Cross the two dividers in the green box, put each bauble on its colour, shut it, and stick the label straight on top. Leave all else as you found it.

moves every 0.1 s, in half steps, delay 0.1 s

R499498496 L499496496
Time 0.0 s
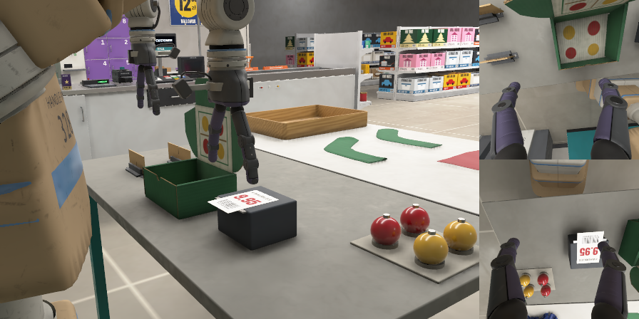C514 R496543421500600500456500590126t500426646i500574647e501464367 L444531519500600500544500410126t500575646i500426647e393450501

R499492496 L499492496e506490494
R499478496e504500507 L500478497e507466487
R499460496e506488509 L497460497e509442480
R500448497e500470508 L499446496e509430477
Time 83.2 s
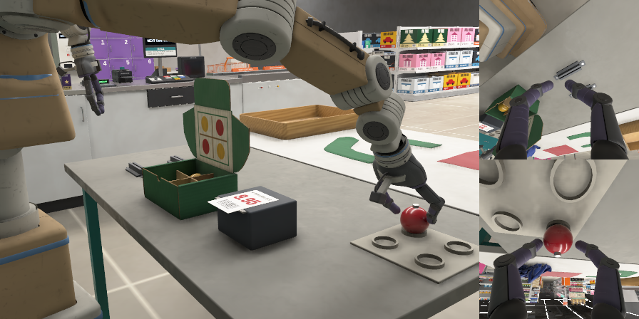C514 R580576447541584536433500575052t500465646i500534647e506489399 L400538563517598501496500600018t500517646i500483647e338455577

Rt500505500i500494500
Rt500505500i500494500
Rt500505500i500494500
Rt500503499i500495498
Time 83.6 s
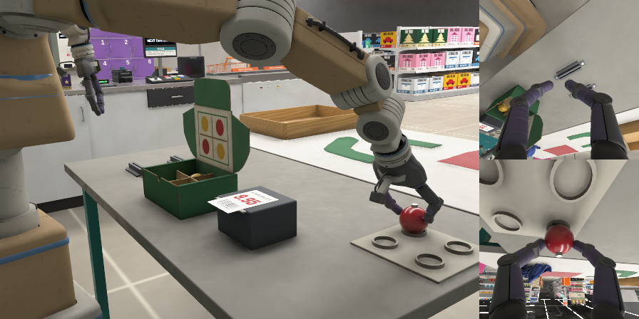C514 R580576447541584536433500575042t500471646i500529647e506489399 L400538563517598501496500600018t500517646i500483647e338455577

Rt500506498i500490497
Ri500489497
Rt500508498
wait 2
R496478499
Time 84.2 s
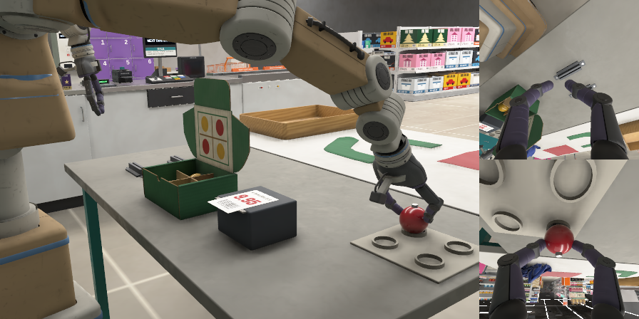C514 R580576447541584536433500575040t500471646i500528647e506489399 L400538563517598501496500600018t500517646i500483647e338455577

R496458499
R489438500
R477430503499498501500
R449440505491492506500
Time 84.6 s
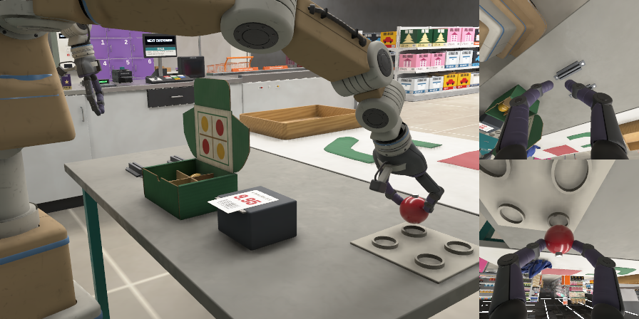C514 R579568447541584536434500575040t500471646i500528647e507482394 L400538563517598501496500600018t500517646i500483647e338455577

R421456511484486510500e497448483
R400470512480482514500
R392478514480480514500
R388482515480480514500
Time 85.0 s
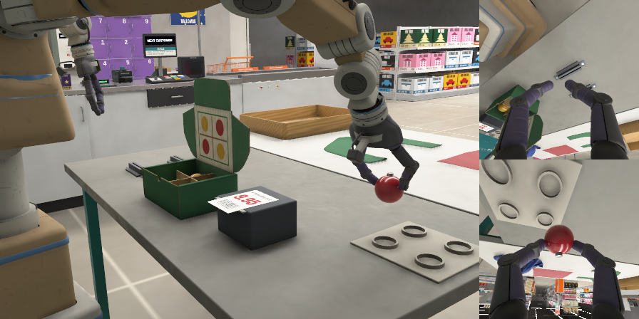C514 R563560449532589531426503568040t500471646i500528647e506473389 L400538563517598501496500600018t500517646i500483647e338455577

R388482515480480517500
R390482514480482517500
R388482515479482515500
R385482515480480514500
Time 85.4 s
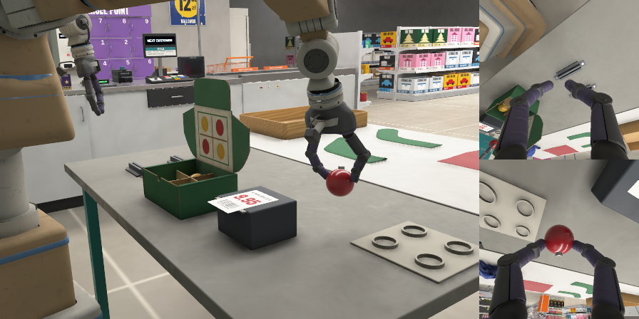C514 R540557451520596522418504557040t500471646i500528647e505468391 L400538563517598501496500600018t500517646i500483647e339455577

R387484516480480514500
R388484518479480515500e503472557
R390484522479482515500e501470566
R394486529480482517500e498478581
